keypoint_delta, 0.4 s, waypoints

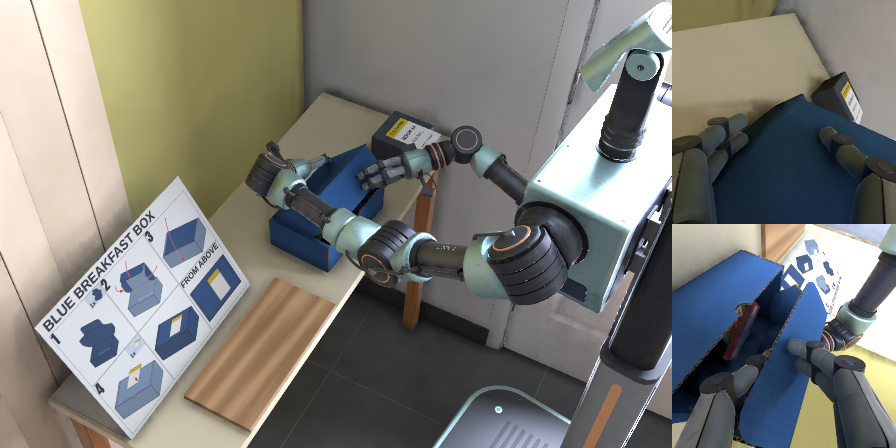R 79 1297 1304, -93 21 -30, -6 -89 -45, 12, tips 0 -14 147, 12 12 146, -12 19 148. L -44 1337 1371, 35 64 68, 79 -60 16, 75, tips 0 47 145, 12 -45 146, -12 -46 147. Base. Camera 2248, 1 74 67, 100 -1 0

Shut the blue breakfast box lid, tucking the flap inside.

R487491508541585499499512484t500475498i500519500m500515497 L500504499498501499506497500t500500500i500500500m500505500 B500500500
